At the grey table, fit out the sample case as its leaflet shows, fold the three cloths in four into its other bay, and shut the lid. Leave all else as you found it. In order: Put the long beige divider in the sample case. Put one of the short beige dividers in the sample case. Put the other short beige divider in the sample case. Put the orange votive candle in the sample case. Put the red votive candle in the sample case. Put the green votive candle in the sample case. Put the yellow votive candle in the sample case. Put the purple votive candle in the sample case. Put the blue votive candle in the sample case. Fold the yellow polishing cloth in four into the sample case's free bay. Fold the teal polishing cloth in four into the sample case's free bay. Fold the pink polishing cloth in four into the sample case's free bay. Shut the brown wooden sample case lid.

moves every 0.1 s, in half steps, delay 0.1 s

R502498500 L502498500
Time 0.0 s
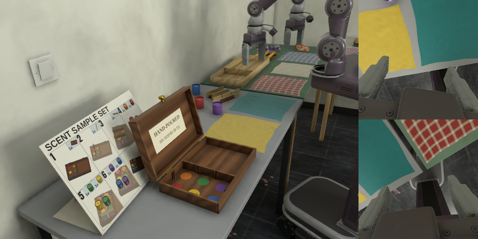C526 R639597634501600500581500558094e696505616 L577599581500600499581500559094e630503559

L501500504500504500500
L498504510500510500493
L492510519500518500500
L488514526500524500495
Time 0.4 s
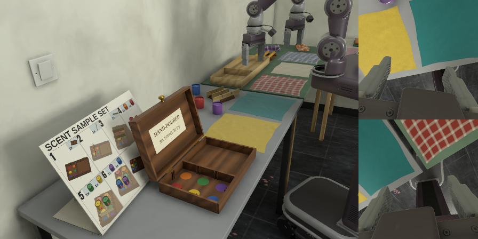C526 R639597634501600500581500558094e696505616 L576600582501600499584500555087e629503559

L487518532500530502500
L484520535502534502495
L484522535502536500500
L484522537502536500495
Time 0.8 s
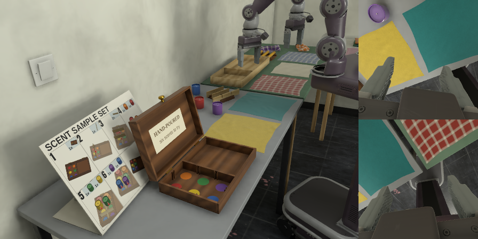C526 R638597634501600500581500558094e696505616 L572605589500600499594500534077e623505563

L484522537500536500500
L484520537500536500494
L484520535502536502500
L484520535502536502495
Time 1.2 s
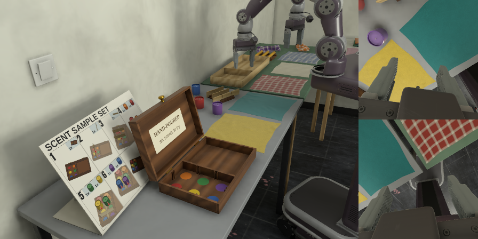C526 R638597634501600500581500558094e696505616 L568610598500600499600500505066e615510570

L484520535502536502500
L484522537502536500495
L484522537502536500500
L484520537502536500494
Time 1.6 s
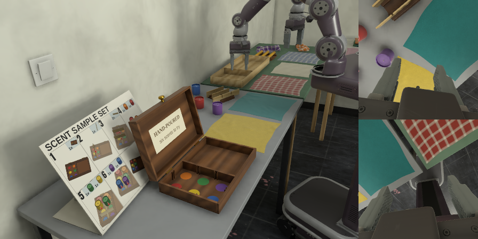C526 R638597634501600500581500558094e696505616 L564615606500600500598500478056e610515576

L484520537502536502500
L484520535500536502495
L484520535500536500500
L484520537502536500495
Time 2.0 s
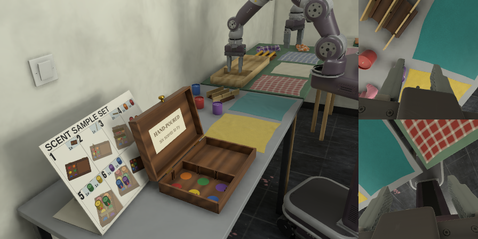C526 R638597634501600500581500558094e696505616 L560619612500600499590499456045e606519580

L484522537502534500500
L484522537502534502495
L484522535502536502500
L484520535502536500497
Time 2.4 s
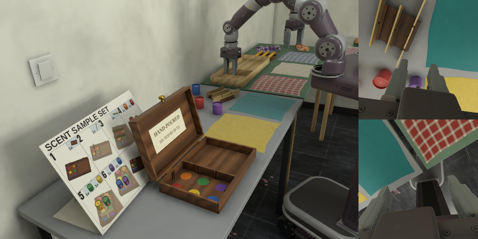C526 R638597634501600500581500558094e696505615 L556625621500600500573500432035e601527587

L487530532500530500500
L491546525500524502500
L495556515502514502500
L499554506502506500500
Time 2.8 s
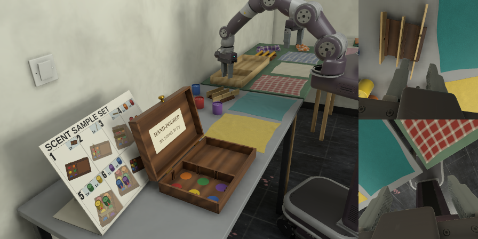C526 R638597634501600500581500558094e696505615 L553634627500600500560499420032e597535592

L502544500
L502532498
L502518498
L502506498
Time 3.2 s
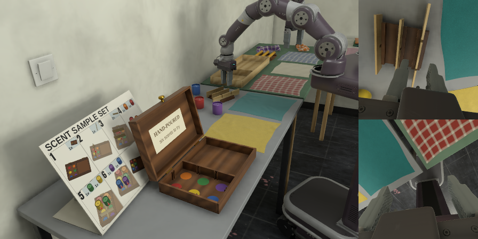C526 R638597634501600500581500558094e696505615 L553642627501600500560500420032e595539594

hold
hold
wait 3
L504496499
hold
